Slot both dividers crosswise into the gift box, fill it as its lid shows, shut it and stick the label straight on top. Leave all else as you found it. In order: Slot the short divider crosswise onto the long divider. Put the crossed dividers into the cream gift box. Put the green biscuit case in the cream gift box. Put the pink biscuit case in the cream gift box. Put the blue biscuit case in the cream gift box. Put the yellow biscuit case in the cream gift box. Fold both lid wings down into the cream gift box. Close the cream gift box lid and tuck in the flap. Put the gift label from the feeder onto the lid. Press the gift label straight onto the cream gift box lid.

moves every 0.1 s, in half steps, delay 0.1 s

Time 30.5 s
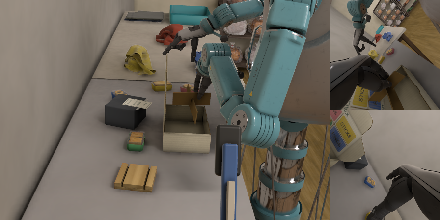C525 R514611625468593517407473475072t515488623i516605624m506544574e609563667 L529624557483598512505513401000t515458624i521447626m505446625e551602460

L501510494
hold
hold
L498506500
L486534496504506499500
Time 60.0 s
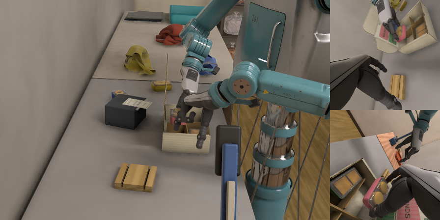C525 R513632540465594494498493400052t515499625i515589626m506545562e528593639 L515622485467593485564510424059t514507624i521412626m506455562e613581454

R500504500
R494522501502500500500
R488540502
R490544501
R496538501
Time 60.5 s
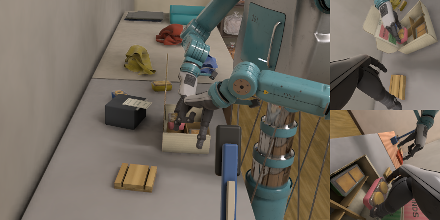C525 R511637541465594495498494400052t514499625i515589626m506545562e529593639 L515622485467593485564510424059t514507624i521412626m506455562e613581453

R503524508
R508510515
R510504517
R510502517
R507502511
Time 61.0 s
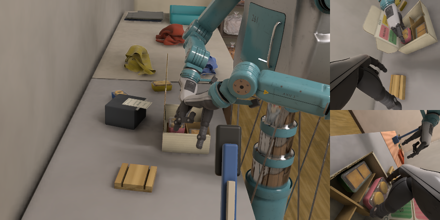C525 R512642544465594494498493400052t514499625i515589626m506545562e531594642 L515622485467593485564510424059t514507624i521412626m506455562e613581453

hold
hold
R490504483
R480510469
R483520476
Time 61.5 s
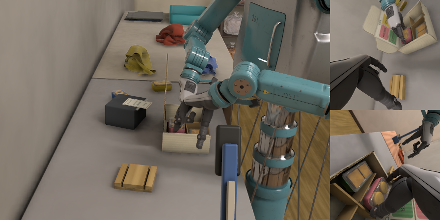C525 R512643542465594494498493400052t514499625i515589626m506545562e531595642 L515622485467593485564510424059t514507624i521412626m506455562e613581453

R493526491
R500530500
R502528500
R500518500t501514501
R500506500
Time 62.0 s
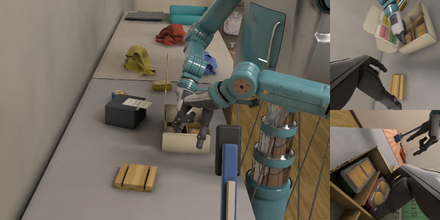C525 R510649540465594495498493400052t514499625i515589626m506545562e532596638 L515622485467593485564510424059t514507624i521412626m506455562e613581454

R500502500
hold
Rt499498499i503503499
Rt498497499
Ri504503499
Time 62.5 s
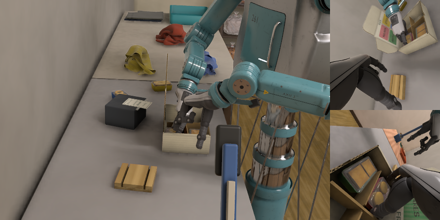C525 R510650540465594495498493400054t514498624i516590625m506545562e532596638 L515622485467593485564510424059t514507624i521412626m506455562e613581453

Rt498499499i504502499
Rt500500499i504500500
Rt501501500i504499500
Ri503496501
Rt501501501i501497501
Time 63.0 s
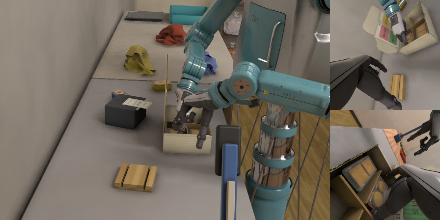C525 R510650540465594494498493400056t513497623i522591625m506545562e532596638 L515622485467593485564510424059t514507624i521412626m506455562e613581453

Ri499499501
Ri497499500
Ri497498500
Rt501502501i497498500
Ri498498500
Rt500500501i498500500
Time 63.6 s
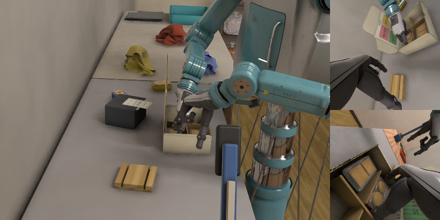C525 R510650540465594495498493400055t513497624i520589625m506545562e532596638 L515622485467593485564510424059t514507624i521412626m506455562e613581453

Rt500499500i499501500
R500500500t500498500i501502500
Rt500498499i503503500
Rt500499499i502501500
hold
Rt500501500
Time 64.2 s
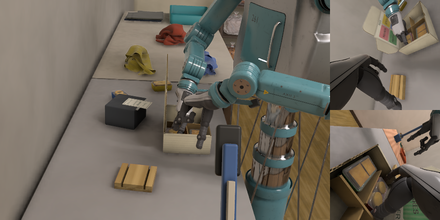C525 R510650540465594495498493400058t513495624i521592625m506545562e532596638 L515622485467593485564510424059t514507624i521412626m506455562e613581453

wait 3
R500488500496500499500
R500476500490500499500
R500466502490500501500
R500460502494500501500
R499450504
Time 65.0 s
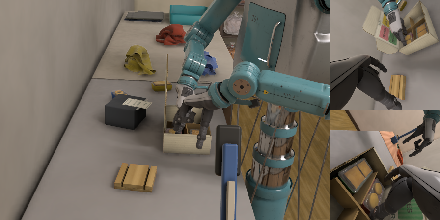C525 R510644540465593489498488401057t513496624i521592625m506545562e532595641 L515622485467593485564510424059t514507624i521412626m506455562e613581453

R499448504498500500500
R499466504
hold
R500498500
hold
